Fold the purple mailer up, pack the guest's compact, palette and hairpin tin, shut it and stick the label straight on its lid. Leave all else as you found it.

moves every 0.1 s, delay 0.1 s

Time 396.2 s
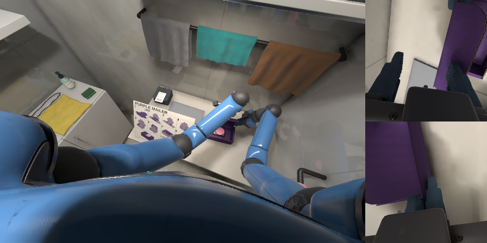C562 R586691348452587515530500595007e576644269 L568667356510594532472534410062e500628290

R498500496500500500540
R497500492500500500540
R497500490500500500540
R497500489500500500540
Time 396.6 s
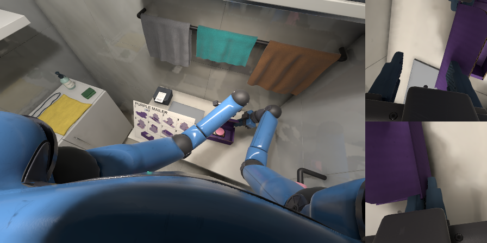C562 R586691346452587515530500595007e574645267 L568667356510594533472534410062e500628290

R496500489500500500540
R497499491500500500540
R497499493499500500539
R498500494
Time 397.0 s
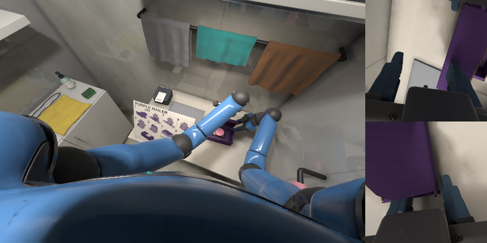C562 R584691342452587515530499595047e573646264 L568667356510594533472534410062e500628290

R499500496500500500500
R503500497
R519500492
R532503485500500499500
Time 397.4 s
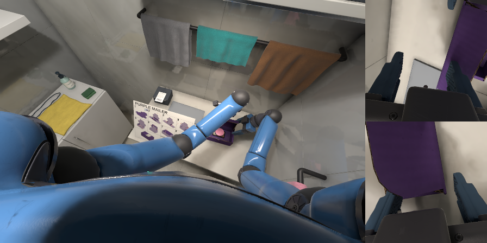C562 R584691340452587515530500595074e572647262 L568667356510594533472534410062e500628290

R518517482499500496500
R496529482498500494500
R490522488498500495500
R495507496
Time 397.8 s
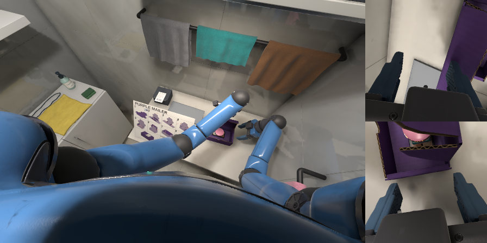C562 R590699332457589513530500595074e571648257 L568667356510594533472534410062e499628290

R499500500
R500500500
R500501499
R496506498
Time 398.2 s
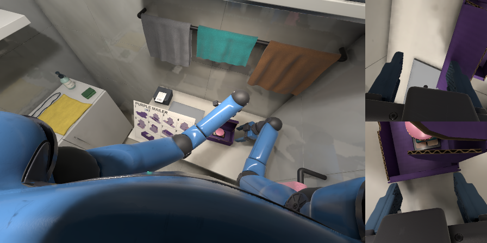C562 R590700332459590513530500595074e571648257 L568667356510594533472534410062e500628290

R491510496 L499500497
R492512496 L494504485498500500500
R495511497 L489509473496501501500
R498509497 L488516466494501502500
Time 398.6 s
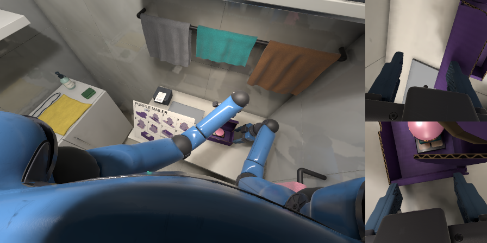C562 R587704331458590513530500595074e569649256 L567668352510595531472532409062e498631287

R499512496 L489521466492500503500
L492522475490500504500
L496523485489500504500
L498525491489500504500
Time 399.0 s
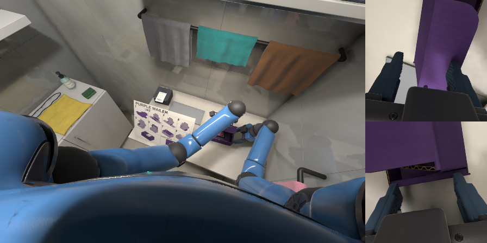C562 R588704332457589514530500595074e571649257 L563677340506598519471520406062e496634285

L499526493489500503500
L500526495491500503500
L500525498493500502500
L501522502498500501500
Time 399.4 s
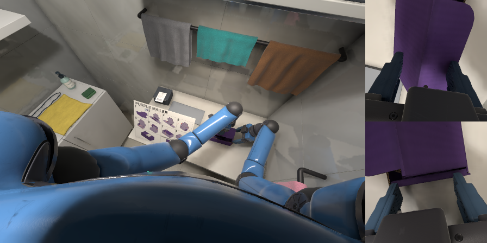C562 R588704331457589514530500595074e571649257 L562688336501600504470504405062e498632288

R498512496 L502519504503500499500
L502516504506500498500
L502513503507500498500
L502510503506500498500
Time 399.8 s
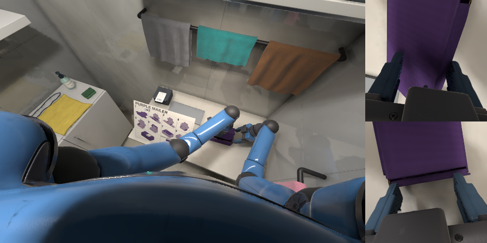C562 R588704331457589514530500595073e570649257 L562695337502600506470507405063e497633287

L502509503505500498500
L501510502
L501509501
L500509498497500501500
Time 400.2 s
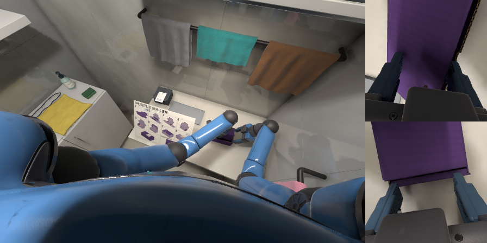C562 R588704332457589514530500595073e571649257 L562699338504599514471514406063e495635284

L499508495493500503500
L498507492491500504500
L496509488489500504500
L494509483
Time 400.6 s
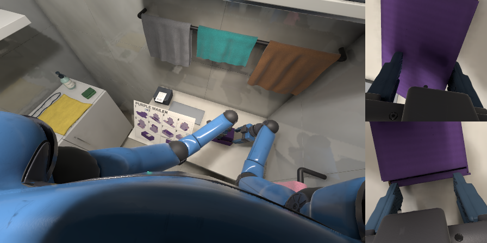C562 R588704331457589514530500595073e570649256 L562700336502600508471508405064e497633286

R499512497500499498500 L494507481496500501500
L496507486
L499507493
R498512497 L501505498
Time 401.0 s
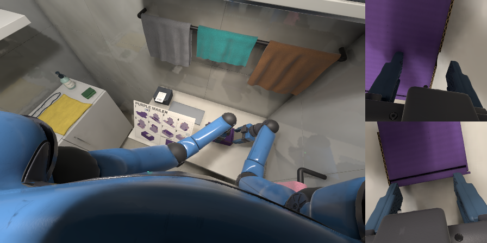C562 R588704331457589513530501595073e571649257 L560703330501600501471502404063e495635284

hold
hold
hold
R499512497500500498460 L503479501498500500462
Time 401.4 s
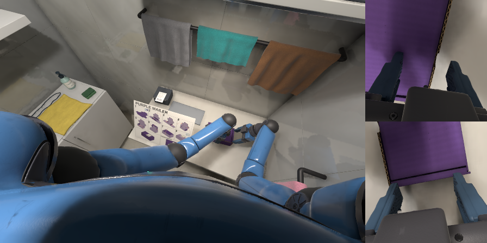C562 R588704331457589513530501595073e571649257 L560704329500600502471502404062e495635283

R499508497500500498460 L503457500497499498500
R498490497499501499460 L493457489495495494500
R498469498499502499463 L480469473492492490500
R485459508496505502500 L472470466490490486500
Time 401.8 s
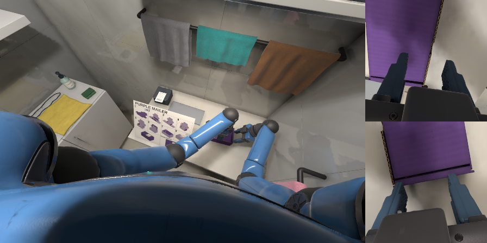C562 R587700330457589512531502595045e569649255 L557689325507600497476498403035e486640279

R458468520491510507500 L467466466488489484500
R443475529488513510500 L466463468486488482500
R442476529486514511500 L466462470486488481500
R446473529486514511500 L467462471486489481500
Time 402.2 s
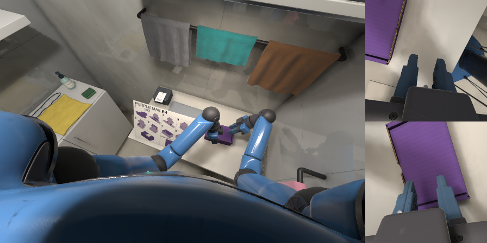C562 R572688337451587508542516589030e569648261 L546676313529594485489488401024e472647272

R448472528486514511500 L468462470486489481500
R448471527487514512500 L468461470486489481500
R448471527487514512500 L467460470486489481500
R447470528486515511500 L466460470486489481500
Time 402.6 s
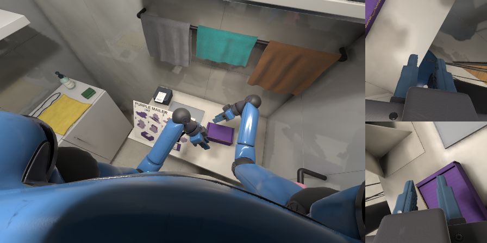C562 R549676349438579502555541573030e566644271 L531660300558578475499470405024e455651258

R447470528486515511500 L466460471486489481500
R447471528487514512500 L475468478489491485500
R448471529487514512500 L489484489
R449471530486515512500
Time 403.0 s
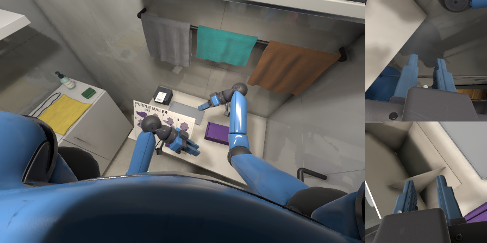C562 R526664361427568501559563550030e562639283 L518644289580555474504452412024e446651240

R450471531486515511500 L501500500
R450471531486515511500
R448470530487515512500
R448470529487515512500
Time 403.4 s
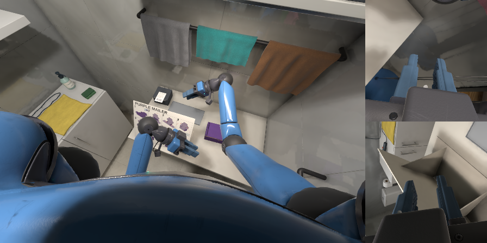C562 R500650375416554506554582518030e553631294 L517643288580553474504451413024e445650238

R448470529487515511500
R460476523490512508500
R482488512495506505500
hold
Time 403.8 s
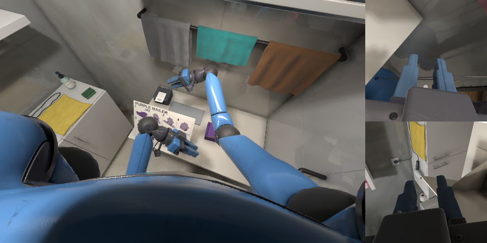C562 R481639386411544513544590494030e547625301 L518643288580553474504451413024e446650238

hold
hold
R500500500
hold
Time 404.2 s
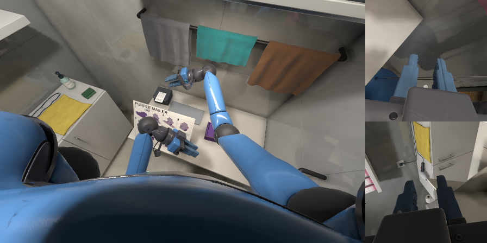C562 R481639386411543514542590493030e547625300 L517643288580553474504451413024e445650238

L498500500
hold
hold
hold
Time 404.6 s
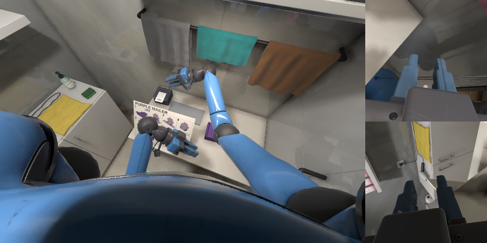C562 R481639386411543514542590494030e547625300 L517643288580553474504451413024e446650238

R501501500 L500501500
R500504500e500504500 L500505500e500504499
R500509500e500509500 L500510500e500510499
R500514500e500515500 L500514500e500515500
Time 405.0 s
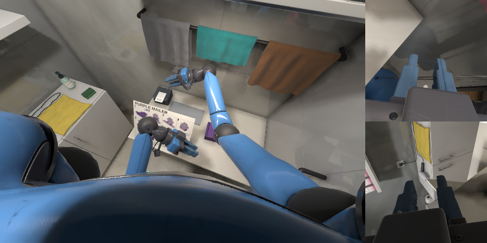C562 R481639387411543514542590494030e547625301 L517643288580553474504451413024e445650238

R500519500e500518500 L500518500e500518499
R500523500e500520500 L500522500e499519498
R500525499e500520500 L500525500e499519497
R500522499e500520500 L500522500e499519498
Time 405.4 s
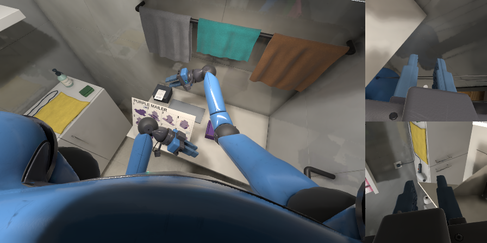C562 R481640386411543514543590494030e547625300 L517644288580553474504451413024e445650238

R500519500e500519500 L500519500e500519499
R500517500e500518501 L500517500e500519500
R500516500e500518501 L500517500e500519500
R500516500e500519501 L500517500e500519500
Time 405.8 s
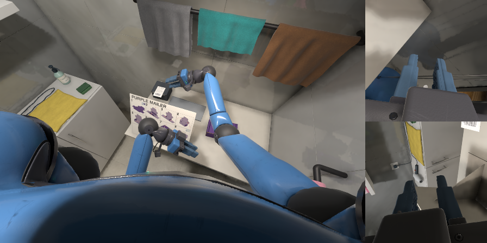C562 R481641386411543514542590494030e547625300 L517645288580553474504451413024e445650237

R500519500e500519500 L500519499e500519499
R500520500e500519500 L500519499e500520499
R500519500e500520500 L500518500e500520500
R500519500e500519500 L500519500e500520500
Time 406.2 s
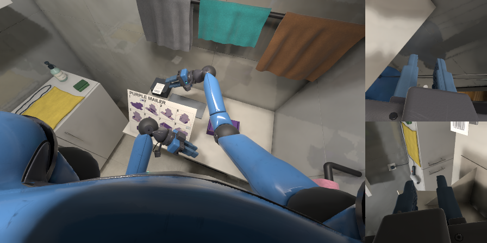C562 R481641386411543514542590494030e547625300 L517645288580553474504451413024e445650237

R500519500e500519500 L500520500e500520499
R500518500e500519500 L500519500e500520500
R500519499e500520500 L500519500e500520500
R500518499e500520500 L500518500e500520500
